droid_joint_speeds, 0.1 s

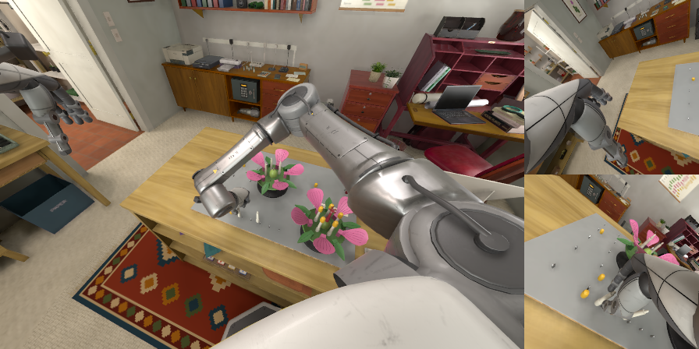R joints 84 31 -104 104 -123 89 -34, 521 -107 75, 0 0 -100, 68 -73 0, 9, tips 16 32 134, 17 68 136, 7 47 80, -11 44 71. L joints 79 65 -45 129 74 -99 76, 588 193 483, 0 0 -100, -100 0 0, 104, tips 9 10 133, 25 -112 135, 6 -113 135, -11 -113 131. Torso joints 835. Base. Head -25 47. Camera 129 -32 694, 62 -29 -73, -42 -91 0

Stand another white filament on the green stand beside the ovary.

[0.00, 0.00, 0.00, 0.00, 0.00, 0.00, 0.00, 0.97, -0.002, 0.016, 0.000, 0.003, -0.017, 0.000, 0.000, 0.000, 0.000, 0.000, 0.000, 0.000, 0.00, 0.00, 0.00, 0.00, 0.00, 0.00, 0.00, 0.00, 0.000, 0.000, 0.000, 0.000, 0.000, 0.000, 0.000, 0.000, 0.000, 0.000, 0.000, 0.000, 0.000, 0.000, 0.000, 0.00, 0.00, 0.00]
